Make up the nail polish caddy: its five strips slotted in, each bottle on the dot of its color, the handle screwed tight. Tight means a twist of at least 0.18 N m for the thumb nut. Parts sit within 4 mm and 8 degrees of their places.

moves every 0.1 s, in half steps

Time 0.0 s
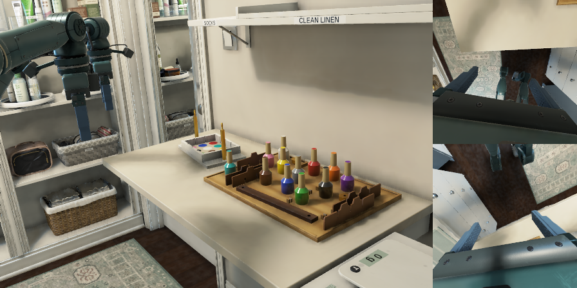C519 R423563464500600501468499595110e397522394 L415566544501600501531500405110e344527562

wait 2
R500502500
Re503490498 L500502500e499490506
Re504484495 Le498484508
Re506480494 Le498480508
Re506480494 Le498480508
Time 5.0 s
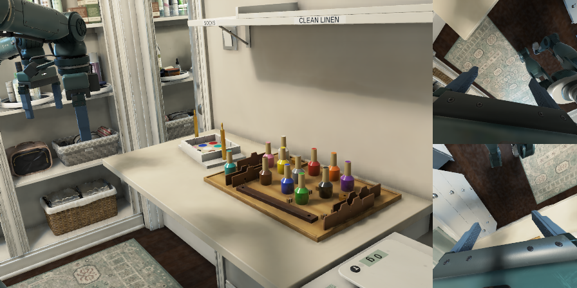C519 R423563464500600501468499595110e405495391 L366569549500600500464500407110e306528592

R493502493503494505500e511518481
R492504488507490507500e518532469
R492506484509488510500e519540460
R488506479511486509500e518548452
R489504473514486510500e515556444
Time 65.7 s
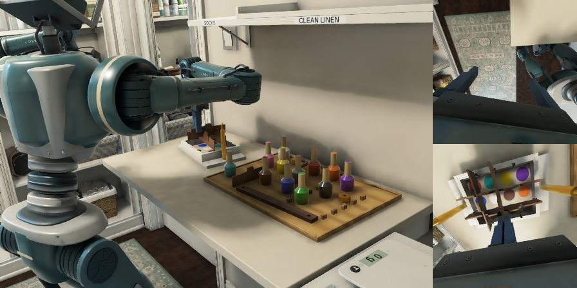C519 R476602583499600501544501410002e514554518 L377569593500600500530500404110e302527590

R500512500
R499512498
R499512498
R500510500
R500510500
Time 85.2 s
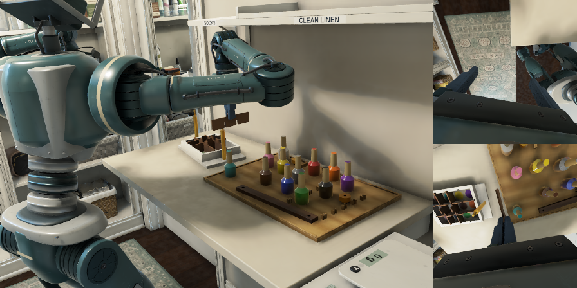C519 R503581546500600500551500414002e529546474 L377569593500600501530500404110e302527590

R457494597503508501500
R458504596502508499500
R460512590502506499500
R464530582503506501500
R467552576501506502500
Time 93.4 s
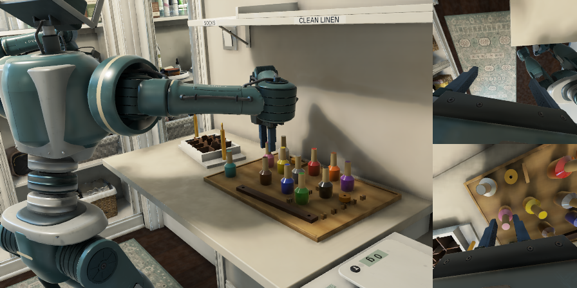C519 R530608543500600500544500410034e528554467 L377569593500600500530500404110e302527590

hold
hold
R500498500500500500466
hold
hold
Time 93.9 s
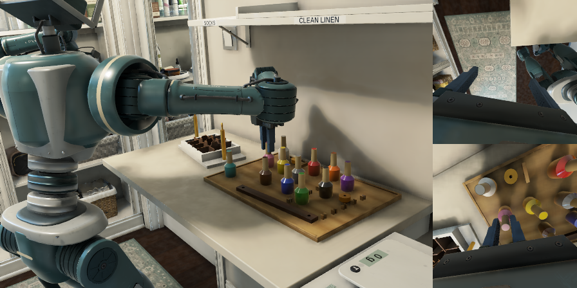C519 R530609542500600500544500410023e528554467 L377569593500600500530500404110e302527590

hold
hold
hold
R500498500
R501484502
R498470504
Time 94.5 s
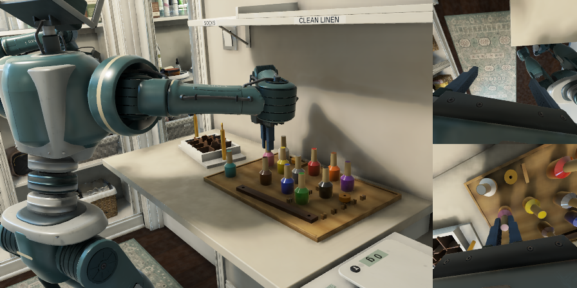C519 R530606543500600501544500410015e528554467 L377569593500600500530500404110e302527590

R488466518e502486518
R479470536
R464472558
R451474574
R441474581
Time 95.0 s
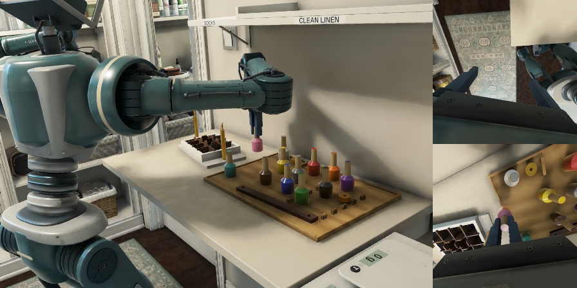C519 R522599556500600500544500410015e528552479 L377569593500600500530500404110e302527590

R437476581
R432480578
R429482574
R424484570
R421486568
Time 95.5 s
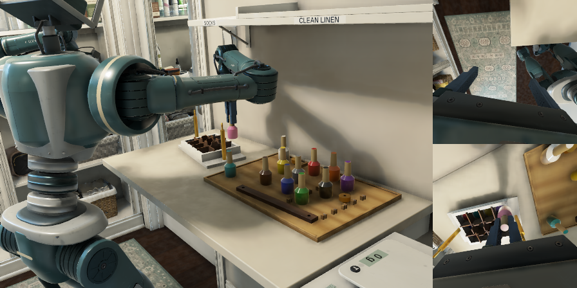C519 R502594576500600500544500410015e523550502 L377569593500600501530500404110e302527590

R418488565
R415490560503500501500e461490570
R412494555e457490568
R411496551e453490566
R415500545
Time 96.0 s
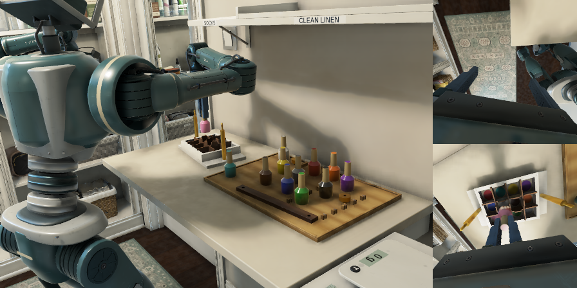C519 R479592592499600501544501410015e512548522 L377569593500600500530500404110e302527590

R420502539
R440510526
R464512515
R485508506
hold
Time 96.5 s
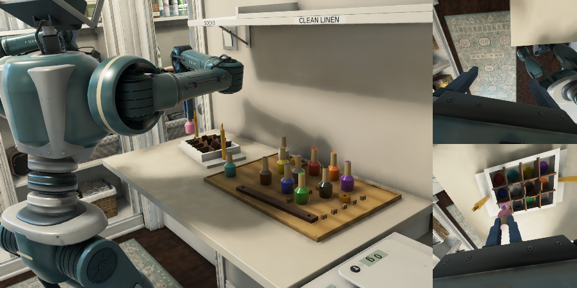C519 R468594597499600501544501410015e504549531 L377569593500600500530500404110e302527590

hold
R502500499
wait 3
R500514500502500499500
R499530498503500498500
R499540498
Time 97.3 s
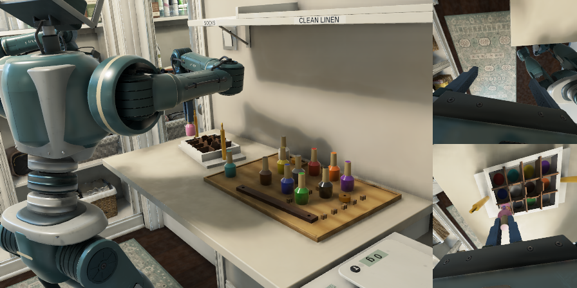C519 R468597597500600502544502410015e504550530 L377569593500600500530500404110e302527590

R500540500
R500538500
R500532500
R500526500
R500520500
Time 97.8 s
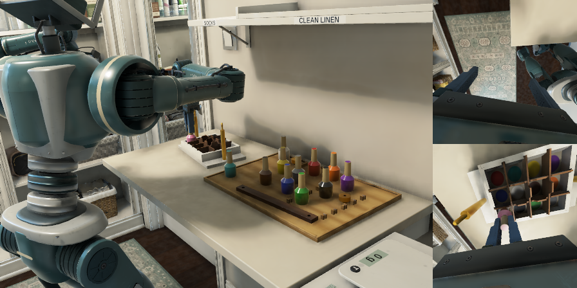C519 R468606597500600502544502410015e504555529 L377569593500600500530500404110e302527590

hold
R500504500
R500500500
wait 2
R500500500500500500515
hold
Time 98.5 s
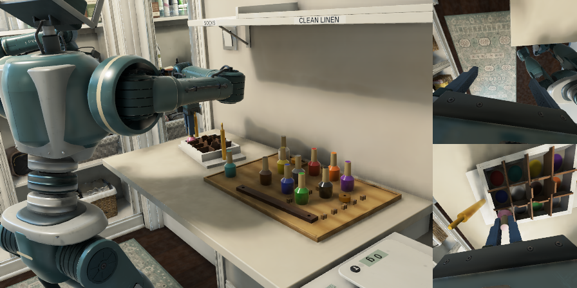C519 R468608597500600502543502410016e504556529 L377569593500600500530500404110e302527590

hold
hold
R500490500
R500474500
R502458499
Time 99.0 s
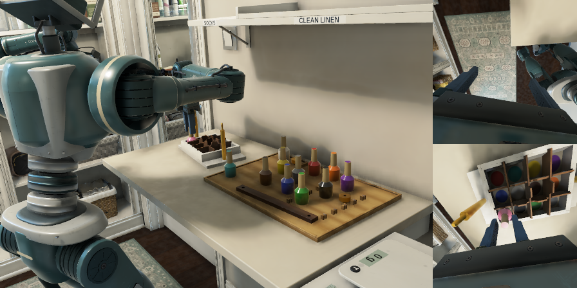C519 R468605597500600502544502410030e504554529 L377569593500600500530500404110e302527590

R504450495
R514450478500500500504
R530454455
R544460436
R553468425
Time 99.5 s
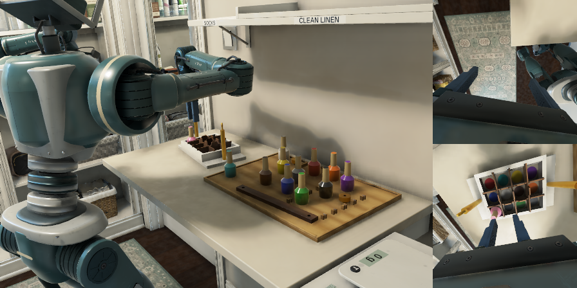C519 R474593588500600503544502410034e512549522 L377569593500600500530500404110e302527590

R558474418497500499500
R560478414
R560482414
R560486414498500501500
R560490414
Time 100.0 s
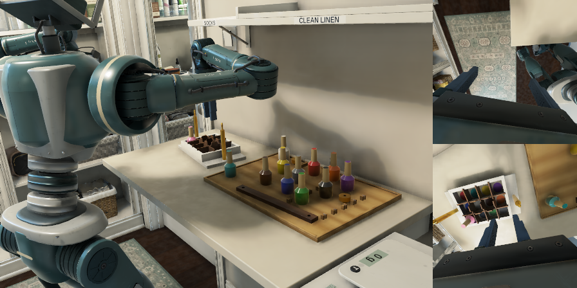C519 R489587565501600502544502410034e524548499 L377569593500600500530500404110e302527590

R560492414
R562492413
R560494411
R562498413498500501500
R560500414
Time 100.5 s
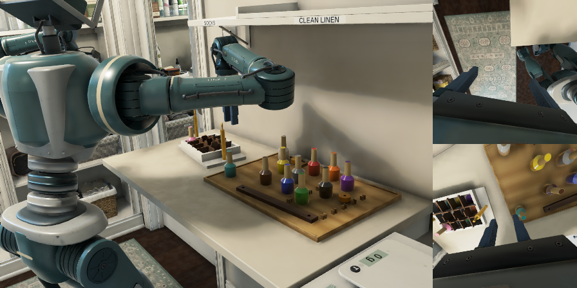C519 R506585542500600502544502410034e528548471 L377569593500600500530500404110e302527590

R562502413497500499500
R560504414497500499500
R560506414
R560510414
R560514414
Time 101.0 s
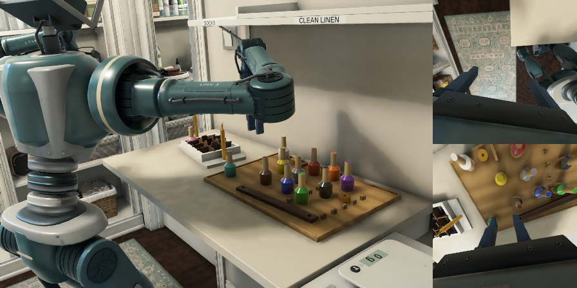C519 R520586521500600501544501410034e523547444 L377569593500600500530500404110e302527590

R560518414498502501500
R556522419
R552530426
R541532443
R524532464
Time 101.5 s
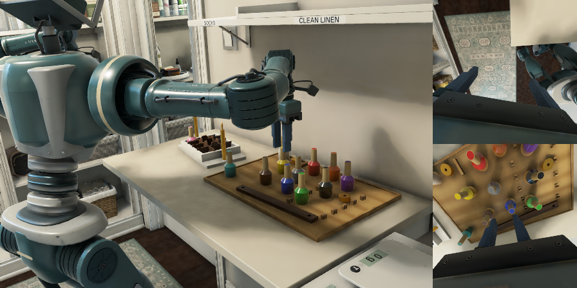C519 R536594498500600500543500410034e512544426 L377569593500600500530500404110e302527590

R512522485
R502510496
R500502500
hold
hold
hold
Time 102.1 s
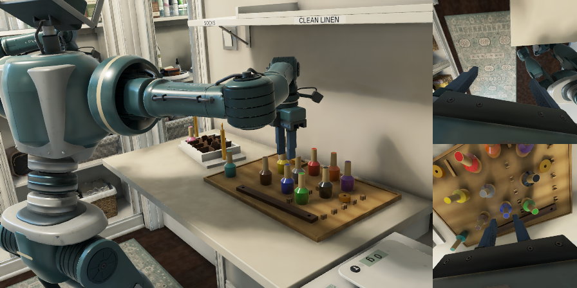C519 R537597496500600500543500410034e511543425 L377569593500600500530500404110e302527590

R502514499
R503530498
R503540498e503508501
R501544497
R500538500500498500500
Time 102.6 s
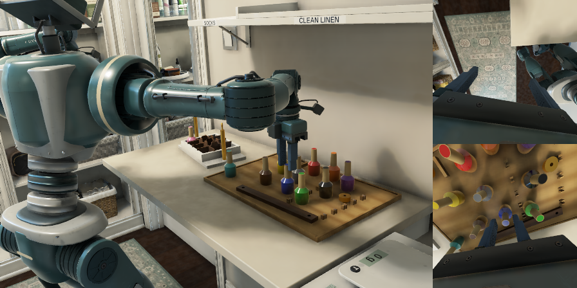C519 R538605496500600500543500410034e511544425 L377569593500600500530500404110e302527590

R499530498
R498518501
hold
hold
R500498500500500500466
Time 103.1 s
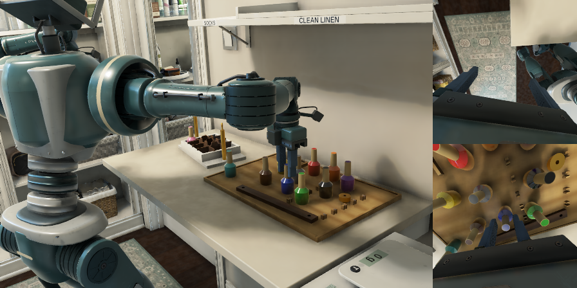C519 R537609496500600500544500410034e512544425 L377569593500600500530500404110e302527590

hold
hold
hold
hold
hold
R500496500
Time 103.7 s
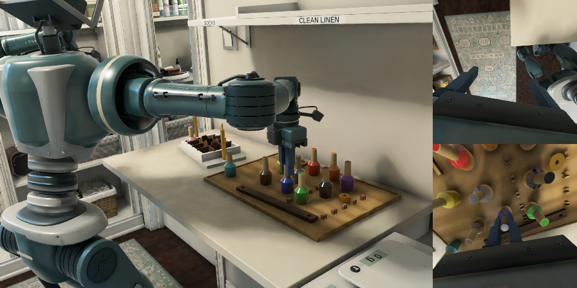C519 R537608496500600500544500410015e512544425 L377569593500600500530500404110e302527590

R501482502
R499462503
R492440513
R485426527
R476422550
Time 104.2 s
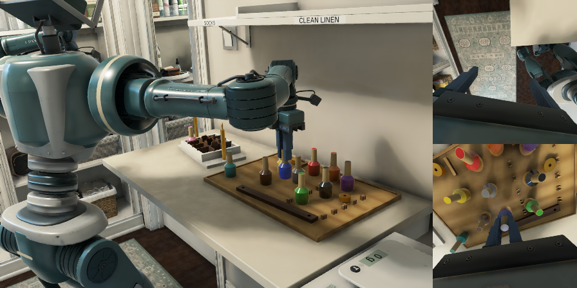C519 R536596499500600500544500410015e513545427 L377569593500600500530500404110e302527590

R467428566
R464438575
R466450578
R466468581
R465484584502500499500
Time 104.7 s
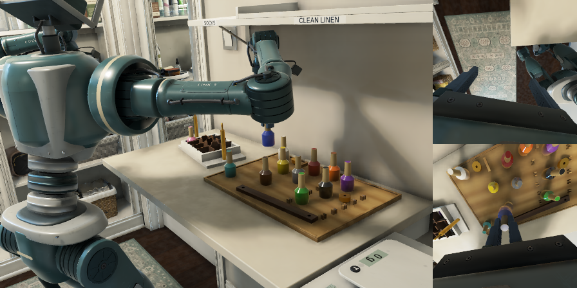C519 R527582518500600500544500410015e523546446 L377569593500600500530500404110e302527590

R462496591e526500589 Le500500500
R460500597e521498599
R459500600e516500605
R457500601e508502608
R456500600e501500605
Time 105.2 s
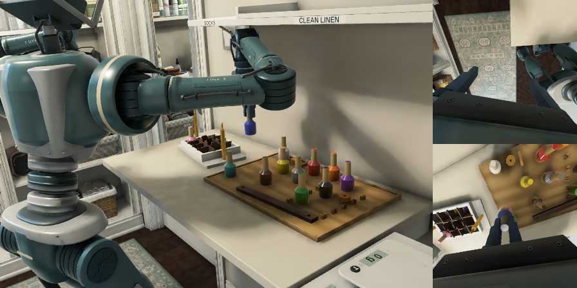C519 R516581544500600500544500410015e529547472 L377569593500600501530500404110e302527590

R454500599e492492602 Le500502500
R454500599e484476598
R452498597e479480594
R448498595e472486591
R443500594
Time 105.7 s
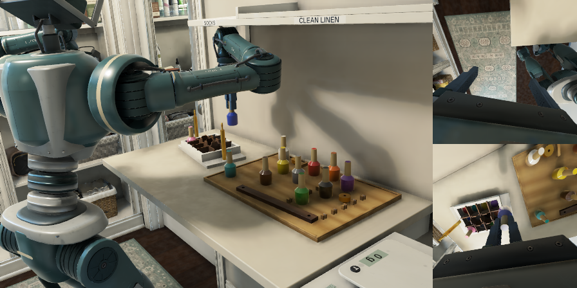C519 R505581568499600500544500410015e524543500 L377569593500600501530500404110e302527590

R441502591
R437500589
R436506580503500501500
R439508568
R449508554
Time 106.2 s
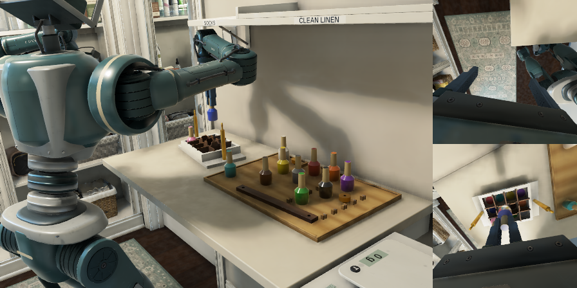C519 R489582591499600500543501410015e511542522 L377569593500600500530500404110e302527590

R459510540
R464530532
R467552527
R476552518
R490540509
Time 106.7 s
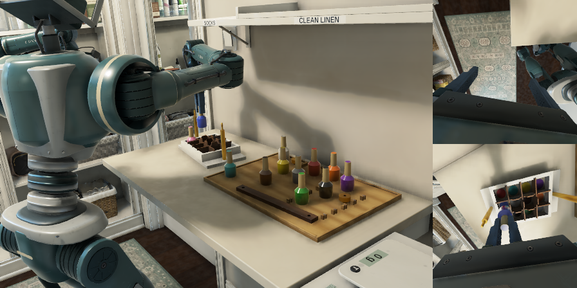C519 R478590601499600500543501410015e504545530 L377569593500600500530500404110e302527590

R497520502
hold
hold
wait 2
R502512499501500502500
R502526499502500506500
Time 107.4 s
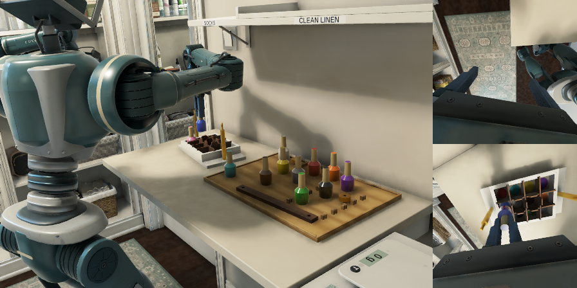C519 R477594601499600501543501410015e504547530 L377569593500600500530500404110e302527590

R502536499
R500540500
R500538500
R500534500
R500528500
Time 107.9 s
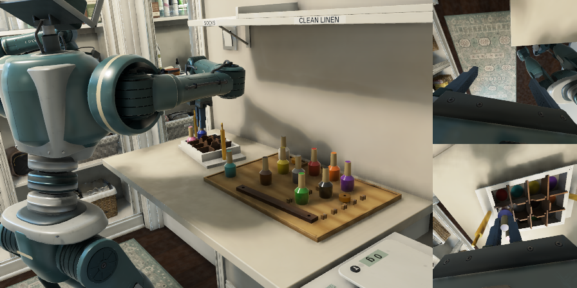C519 R478604601496600502543503410015e505552529 L377569593500600500530500404110e302527590

R500522500
hold
R500502500
hold
hold
R500500500500500500515
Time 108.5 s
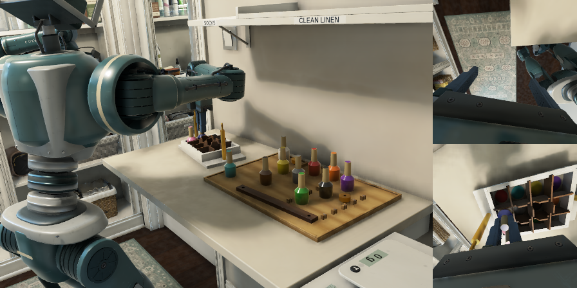C519 R478607601496600502543503410015e505554529 L377569593500600500530500404110e302527590

hold
hold
hold
R500490500
R500472500
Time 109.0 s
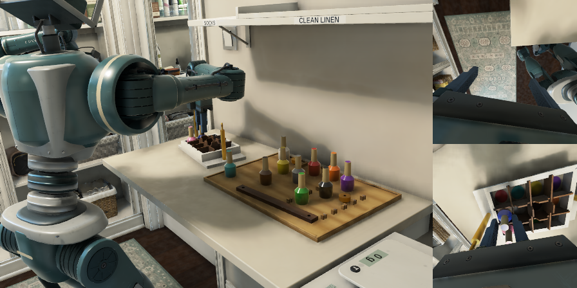C519 R478607601496600502543503410030e505554529 L377569593500600500530500404110e302527590

R502460499
R506456494
R519460482500504500504
R537470465500508500500
R555478446499510498500
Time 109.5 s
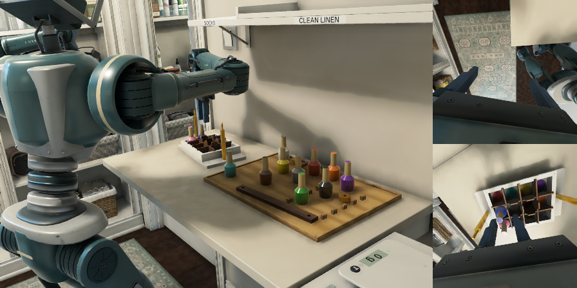C519 R482597597496600502541503409034e509549525 L377569593500600500530500404110e302527590

R569482434499512498500
R576484427497514499500
R578488426498514501500
R578490426498514501500
R579492425497514499500
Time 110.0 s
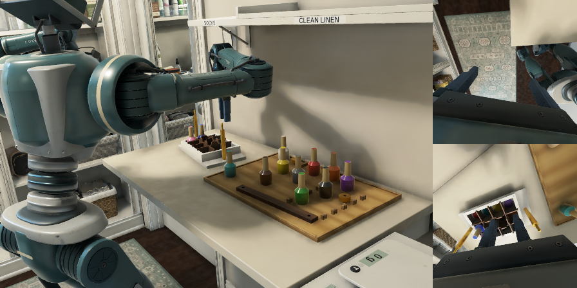C519 R499593580497600502531503405034e522548505 L377569593500600500530500404110e302527590

R578494426499514498500
R578494426499514498500
R578496426499514498500
R578498426497514499500
R578500426497514499500
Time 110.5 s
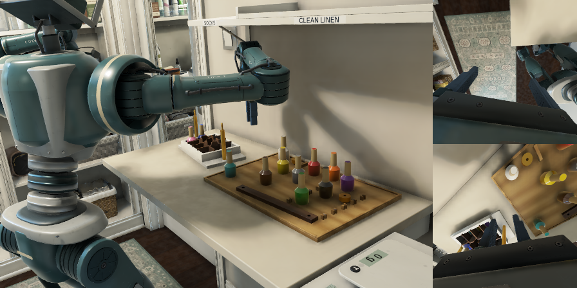C519 R520591560499600501518501402034e528548483 L377569593500600500530500404110e302527590

R578500426499514498500
R578500426499514498500
R578502426500514500500
R579506427500514500500
R580508426499514498500
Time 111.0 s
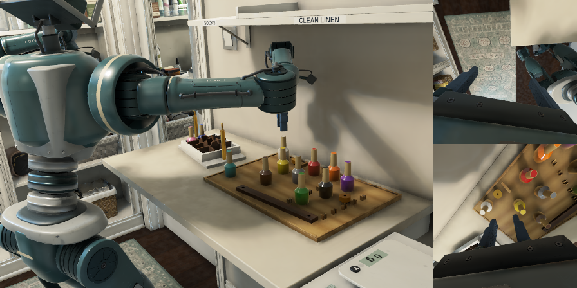C519 R543592538499600501503501400034e528548465 L377569593500600500530500404110e302527590

R576510427499514498500
R569512431499514498500
R557516445499510498500
R539518464499506498500
R521514481
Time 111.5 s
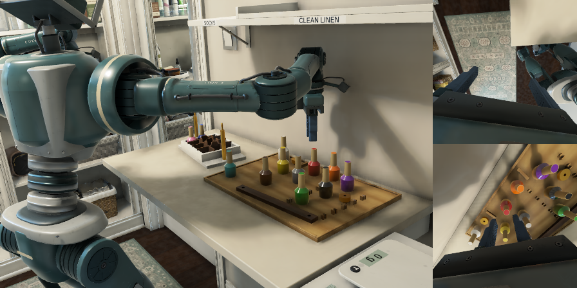C519 R560596522500600500493500400034e526548455 L377569593500600500530500404110e302527590

R508508494500502500500
R502502499
hold
hold
hold
R499514503
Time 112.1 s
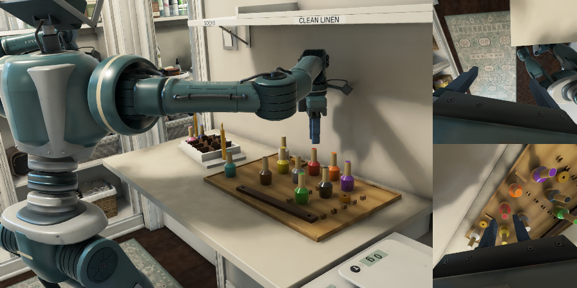C519 R561596521500600500492500400034e526548454 L377569593500600500530500404110e302527590

R497530502
R497542502
R500544500
R500540500
R500530500
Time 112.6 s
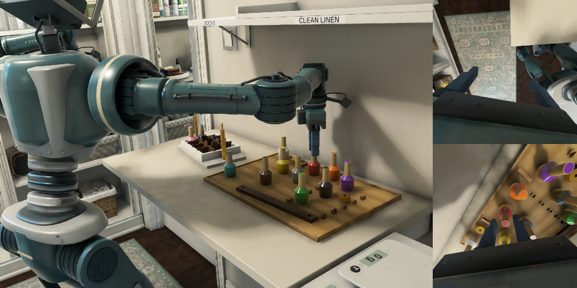C519 R561605522500600500492500400034e526551454 L377569593500600500530500404110e302527590

R500516500
R500506500
hold
R500500500500500500466
hold
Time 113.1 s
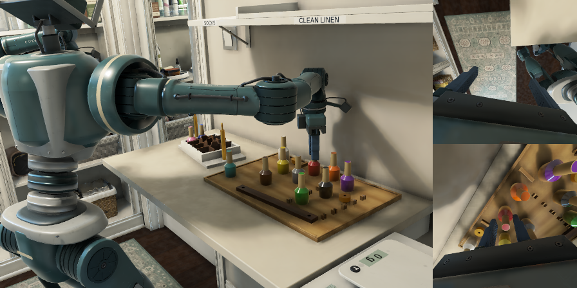C519 R560608522500600500492500400034e526551454 L377569593500600500530500404110e302527590

hold
hold
hold
hold
R500496500
R498480501
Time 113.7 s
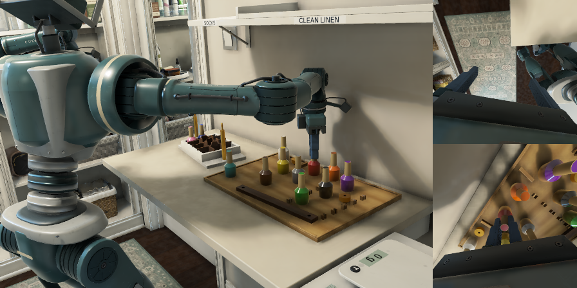C519 R560608522500600500492500400015e526551454 L377569593500600500530500404110e302527590

R496462505
R483448518e505484511
R469440536
R452440554
R439448570
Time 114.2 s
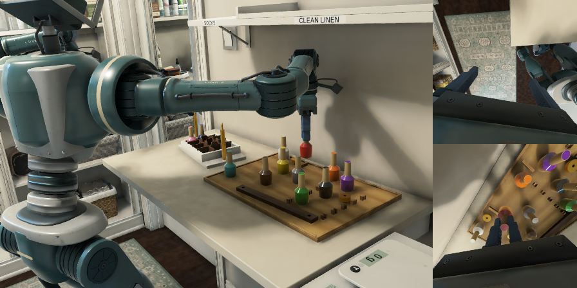C519 R556596527500600500492500400015e527548459 L377569593500600500530500404110e302527590

R433456579
R430464581
R428470583
R425474582e499488573
R426480584e494486574
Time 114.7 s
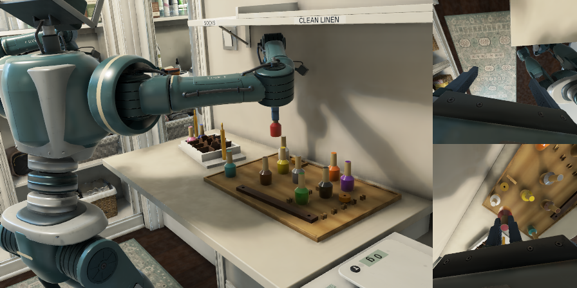C519 R535585551500600500492500400015e528546477 L377569593500600500530500404110e302527590

R426482584
R426486584
R425488585
R426494586502500499500
R426498586
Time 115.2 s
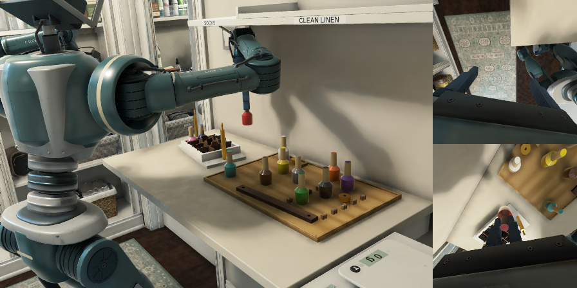C519 R515582573500600500492500400015e524543500 L377569593500600500530500404110e302527590

R426502584
R426506584
R425514585503500501500
R428520583
R435532575
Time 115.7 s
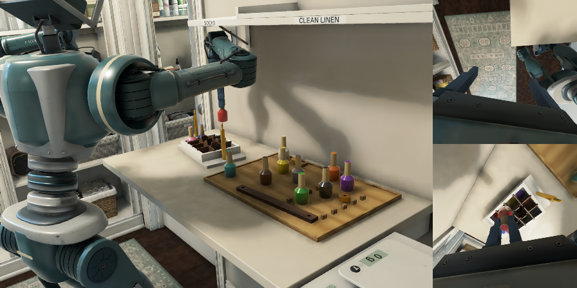C519 R495585596499600500492500400015e511543523 L377569593500600501530500404110e302527590

R443540563
R463542542
R483534521
R494520506
hold
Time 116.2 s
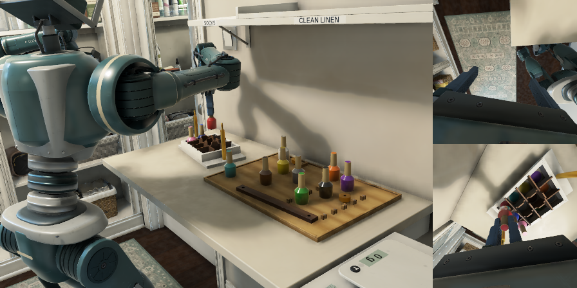C519 R487594606499600501492501400015e502547532 L377569593500600500530500404110e302527590

hold
hold
hold
R502514499501500502500
R502528499502500503500
R502538499
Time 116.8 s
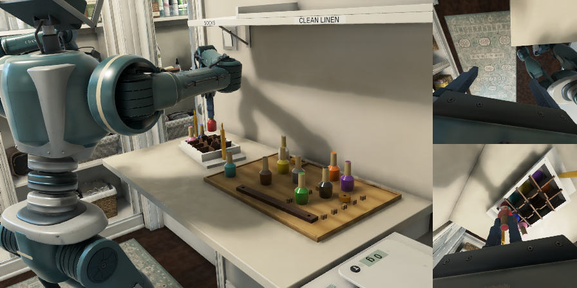C519 R487597606498600502492502400015e503548531 L377569593500600500530500404110e302527590

R500540500
R498540501
R500536500
R500526500
R500518500
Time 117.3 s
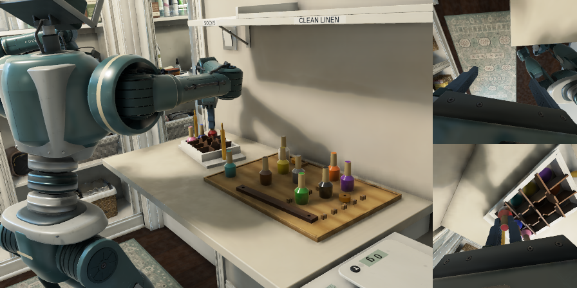C519 R487606606498600502492502400015e503553531 L377569593500600500530500404110e302527590

R500510500
R500504500
hold
hold
R500500500500500500515
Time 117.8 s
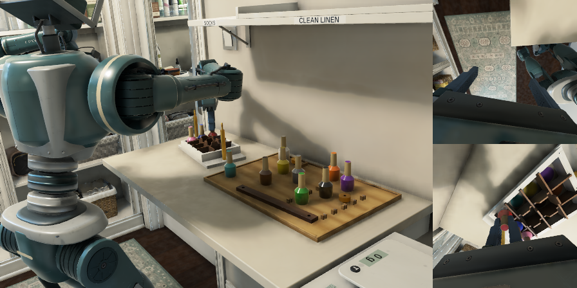C519 R487608606498600502492502400016e503554531 L377569593500600500530500404110e302527590

hold
hold
hold
R500490500
R500472500
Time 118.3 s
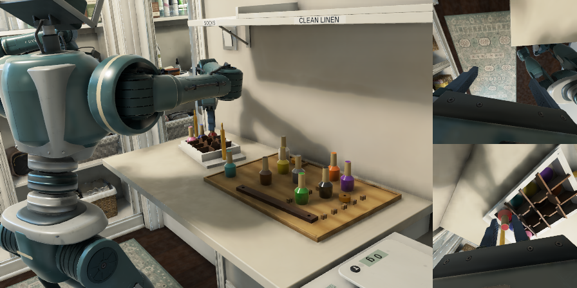C519 R487606606498600502492502400030e503554531 L377569593500600500530500404110e302527590

R500456500
R501448494
R504448478500500500504
R510450450
R516456427
